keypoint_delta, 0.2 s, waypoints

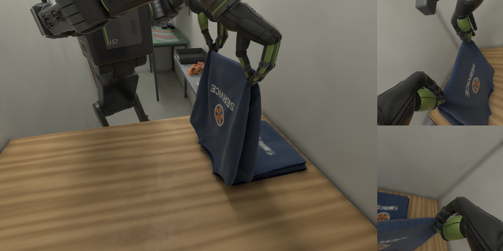R 140 154 371, 10 99 -3, 95 -10 -30, 0, tips 19 42 123, 23 57 127, 8 49 127, -12 47 121, -28 50 109. L 75 155 592, 11 99 -4, -92 11 38, 0, tips 14 -47 124, 16 -62 127, 4 -59 126, -12 -48 120, -28 -53 109. Base. Camera 547, 1 62 78, 100 -2 0

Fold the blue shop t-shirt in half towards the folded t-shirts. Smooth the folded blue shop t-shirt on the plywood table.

R493511496501500500501500500t500530484i496477490m497488494r500501500l500500500 L496511496t505467482i503525491m501512495r500500500l500501500 B500500500
